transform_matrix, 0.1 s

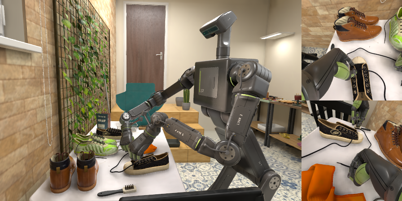R 429 -213 12, -31 14 -94, 40 92 0, 0, tips 18 38 106, 19 52 107, 6 44 66, -10 42 59, -22 41 54. L 458 -11 83, -9 -43 -90, -95 -25 21, 6, tips 15 -32 124, 16 -61 126, 6 -44 75, -10 -40 66, -21 -39 60. Base. Camera 643 811 467, -29 -95 -13, -96 29 2
right matrix: -0.861 0.403 -0.311 0.429 0.377 0.915 0.140 -0.213 0.341 0.004 -0.940 0.012; gripper: 0.000; thumb: 0.018 0.038 0.106; index: 0.019 0.052 0.107; middle: 0.006 0.044 0.066; ring: -0.010 0.042 0.059; little: -0.022 0.041 0.054
left matrix: 0.312 -0.946 -0.090 0.458 -0.869 -0.246 -0.429 -0.011 0.384 0.212 -0.899 0.083; gripper: 0.006; thumb: 0.015 -0.032 0.124; index: 0.016 -0.061 0.126; middle: 0.006 -0.044 0.075; ring: -0.010 -0.040 0.066; little: -0.021 -0.039 0.060
base: 0.000 0.000 0.000

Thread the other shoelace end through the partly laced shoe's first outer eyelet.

right matrix: -0.861 0.403 -0.310 0.429 0.377 0.915 0.140 -0.212 0.341 0.004 -0.940 0.012; thumb: 0.018 0.040 0.104; index: 0.019 0.050 0.106; little: -0.021 0.041 0.054
left matrix: 0.312 -0.946 -0.090 0.458 -0.869 -0.245 -0.429 -0.011 0.384 0.212 -0.899 0.083; index: 0.015 -0.061 0.126; ring: -0.010 -0.040 0.067
